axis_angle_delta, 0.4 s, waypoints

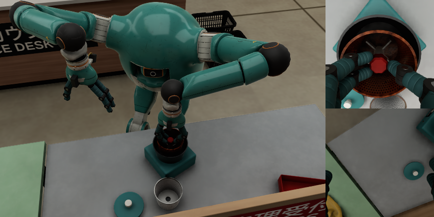R 493 -92 1030, 0 0 -100, 0 100 0, 126, tips 0 -75 146, 12 74 147, -12 74 147. L 440 162 853, 1 0 -100, -2 100 0, 19, tips 0 19 145, 12 -17 147, -12 -17 146. Base. Camera 1041 297 1696, -65 -18 -74, -26 96 0

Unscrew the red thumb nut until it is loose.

right position: 0.0 0.0 0.0
left position: 0.1 0.0 0.2; rotation: 0.01 0.00 -1.00 34.2; gripper: 2.4; thumb: 0.0 0.2 0.0; index: 0.0 -0.3 0.0; middle: 0.0 -0.3 0.0
base: 0.0 0.0 0.0
